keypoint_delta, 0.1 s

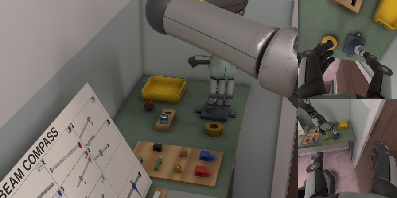R 588 482 1303, -80 50 33, 37 -2 93, 126, tips 0 -75 145, 23 74 147, 0 74 147, -23 74 147. L 179 674 1264, -9 96 25, 2 -25 97, 79, tips 0 52 145, 23 -43 147, 0 -45 147, -23 -43 147. Base. Camera 778, -1 48 88, 100 2 0

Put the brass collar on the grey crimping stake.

R500500500 L494499496472516462541496489t500493500i500500499m500500499r500501500 B500500500
